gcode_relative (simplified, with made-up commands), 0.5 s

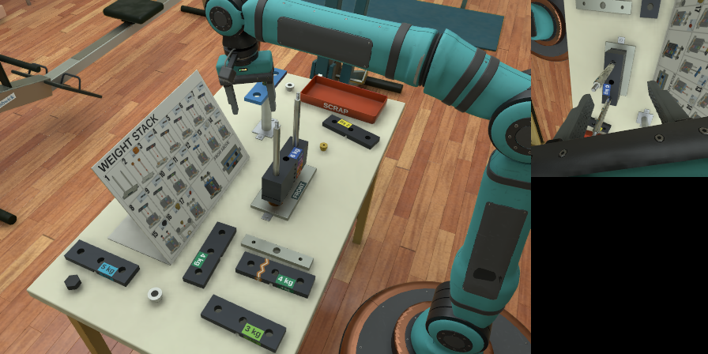R 493 376 320, -8 -13 -99, 42 89 -15, 74. Base. Camera -282 629 914, 67 -24 -71, -34 -94 0

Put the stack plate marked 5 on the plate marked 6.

G91 G1 X-57.3 Y126.4 Z-25.7 A-0.4 B0.4 C18.4 S74.3
